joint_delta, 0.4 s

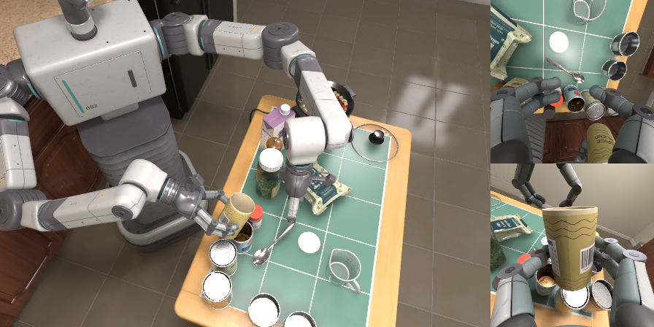R joints 71 16 -52 91 -135 48 -99, 672 149 235, 64 69 -34, 77 -53 36, 55, tips 0 -37 145, 12 35 146, -12 34 146. L joints 114 44 -94 63 -84 87 -21, 713 301 220, 21 -6 -97, 73 -65 20, 39, tips 0 33 132, 12 -23 131, -12 -24 131. Torso joints 216. Camera 978 16 999, -47 26 -84, 46 89 1

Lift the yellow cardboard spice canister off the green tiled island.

R521513500463581490418485t500520495i500483497m500483497 L468498473510464464804489t500492497i500502500m500503500 T502
